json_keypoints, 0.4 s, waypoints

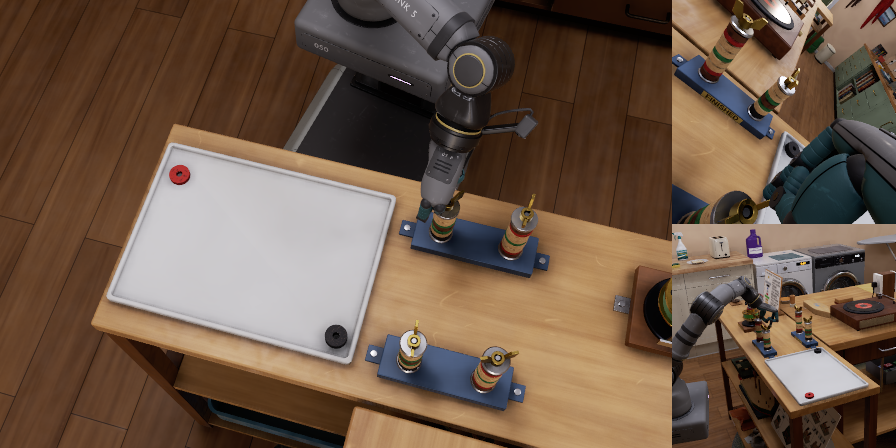R 468 292 133, 0 -1 -100, 100 -1 0, 0, tips 18 37 68, 15 37 103, 5 37 63. Base. Camera 920 394 1107, -35 -20 -92, -45 89 -2
{"arm": {"points": [468.4, 292.5, 253.0, 458.4, 291.7, 133.0, 478.4, 291.4, 133.0], "thumb": [17.9, 36.5, 67.6], "index": [15.1, 37.0, 103.4], "middle": [4.9, 36.7, 62.7]}, "base": [0.0, 0.0, 0.000]}

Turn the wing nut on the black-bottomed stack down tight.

{"arm": {"points": [422.1, 302.0, 253.2, 412.2, 301.1, 133.2, 432.2, 300.8, 133.2], "thumb": [18.0, 37.1, 67.8], "index": [14.1, 41.8, 105.4], "middle": [4.9, 36.2, 62.7]}, "base": [0.0, -0.1, 0.000]}
